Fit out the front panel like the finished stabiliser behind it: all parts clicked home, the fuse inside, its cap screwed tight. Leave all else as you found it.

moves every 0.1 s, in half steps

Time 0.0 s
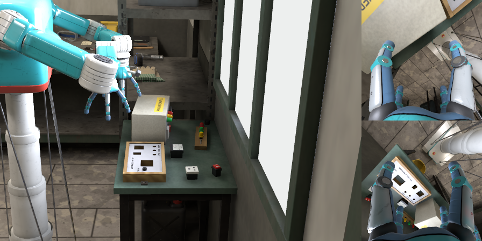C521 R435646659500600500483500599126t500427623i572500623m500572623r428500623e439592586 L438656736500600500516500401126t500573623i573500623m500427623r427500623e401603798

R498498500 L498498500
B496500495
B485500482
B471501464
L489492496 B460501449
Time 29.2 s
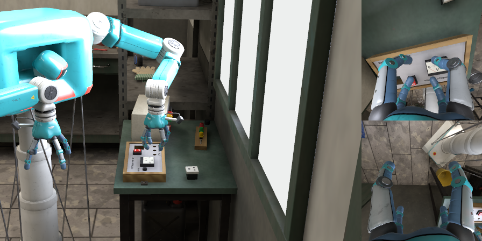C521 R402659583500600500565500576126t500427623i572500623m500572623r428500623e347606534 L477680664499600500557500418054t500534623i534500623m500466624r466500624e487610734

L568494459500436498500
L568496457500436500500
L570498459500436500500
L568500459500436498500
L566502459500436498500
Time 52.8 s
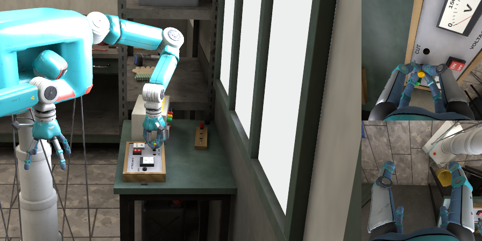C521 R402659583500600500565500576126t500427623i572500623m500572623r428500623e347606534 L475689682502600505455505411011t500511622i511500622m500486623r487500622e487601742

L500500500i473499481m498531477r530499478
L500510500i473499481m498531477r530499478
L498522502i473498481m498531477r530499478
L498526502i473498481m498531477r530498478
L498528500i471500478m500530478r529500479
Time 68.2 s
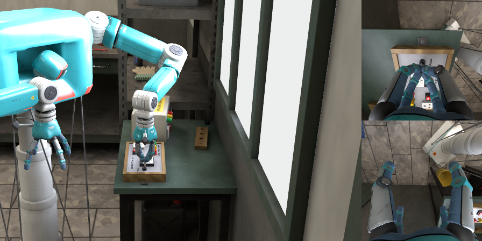C521 R402659583500600500565500576126t500427623i572500623m500572623r428500623e347606534 L469683640500600500434500425001t500507623i508500623m500493623r493500623e490610706

hold
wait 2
L496498502
L496498502498500502500
L496502502
L498508502
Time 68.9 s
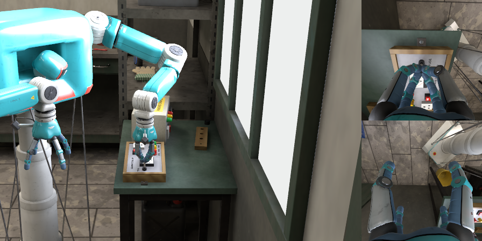C521 R402659583500600500565500576126t500427623i572500623m500572623r428500623e347606534 L468684640499600499434499425001t500507623i508500623m500493623r493500623e490610707

L498510502
L498510502
hold
L500500500
hold
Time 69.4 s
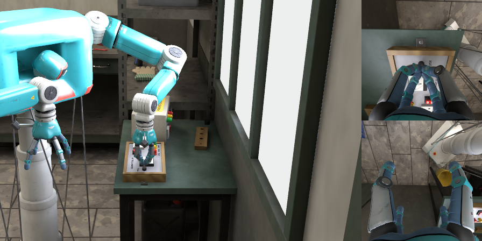C521 R402659583500600500565500576126t500427623i572500623m500572623r428500623e347606534 L468686640499600500434499425001t500507623i508500623m500493623r493500623e490611706

Lt500490495
hold
L498504502
L498512502
L498512502
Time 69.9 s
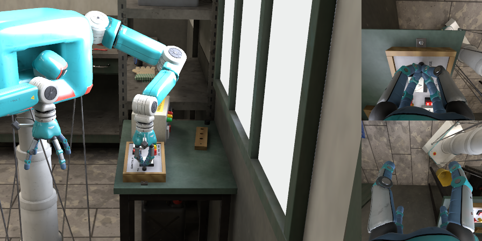C521 R402659583500600500565500576126t500427623i572500623m500572623r428500623e347606534 L468687640499600499434499425001t500507623i508500623m500493623r493500623e490612706

L500508500t500492496i487500492m500512493r513500492
Lt500497499i495500498m500504498r505500498
Lt500501500i501500500m500499500r499500500
Lt500502500i502500500m500498500r498500500
L498498502t500503499i503500499m500497499r497500499
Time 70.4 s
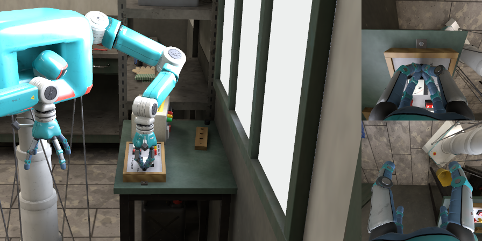C521 R402659583500600500565500576126t500427623i572500623m500572623r428500623e347606534 L468689640499600499434499425005t500509624i510500623m500491623r491500624e489613706

Lt500504499i504500499m500496499r496500499
Lt500505500i506500500m500495500r494500500
Li504500500r495500500
hold
Lt500501500i501500500
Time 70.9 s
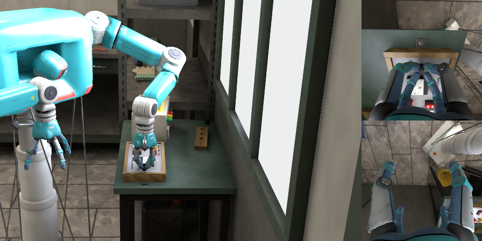C521 R402659583500600500565500576126t500427623i572500623m500572623r428500623e347606534 L468689640499600499434499425015t500514623i514500623m500486623r486500623e489613706

hold
hold
L500492500t500504500i504500500m500496500r496500500
L500474500t500511500i511500500m500489500r489500500
L504456504t500510500r490500500
L524452522500500498500
